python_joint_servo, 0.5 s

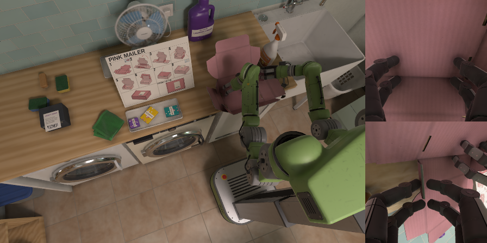R joints 14 -22 59 67 74 -92 -89, 578 -138 974, 54 60 -59, -40 80 45, 7, tips 18 -14 143, 18 8 141, -18 9 141, -18 -9 141. L joints -21 -4 60 50 36 -117 -32, 554 34 921, 21 -1 -98, 3 100 -1, 84, tips 18 50 147, 18 -50 147, -18 -50 147, -18 50 147. Torso joints 759. Base. Camera 64 549 2021, 34 -14 -93, -34 -94 2
right.servo_j([0.243, -0.377, 1.037, 1.169, 1.299, -1.613, -1.562])
right.gripper.move(0.007)
right.move_thumb(0.018, -0.014, 0.143)
right.move_index(0.018, 0.008, 0.141)
right.move_middle(-0.018, 0.009, 0.141)
right.move_ring(-0.018, -0.009, 0.141)
left.servo_j([-0.361, -0.063, 1.050, 0.873, 0.625, -2.042, -0.562])
left.gripper.move(0.084)
left.move_thumb(0.018, 0.050, 0.147)
left.move_index(0.018, -0.050, 0.147)
left.move_middle(-0.018, -0.050, 0.147)
left.move_ring(-0.018, 0.050, 0.147)
torso.move(0.759)
base.move(0.000, 0.000, 0.000)

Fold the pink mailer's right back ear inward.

right.servo_j([0.071, -0.464, 1.090, 1.269, 1.079, -1.511, -1.384])
right.gripper.move(0.038)
right.move_thumb(0.018, -0.030, 0.148)
right.move_index(0.018, 0.024, 0.147)
right.move_middle(-0.018, 0.024, 0.147)
right.move_ring(-0.018, -0.024, 0.147)
left.servo_j([-0.366, -0.066, 1.020, 0.876, 0.592, -2.004, -0.578])
left.gripper.move(0.088)
left.move_thumb(0.018, 0.050, 0.148)
left.move_index(0.018, -0.054, 0.148)
left.move_middle(-0.018, -0.051, 0.147)
left.move_ring(-0.018, 0.051, 0.147)
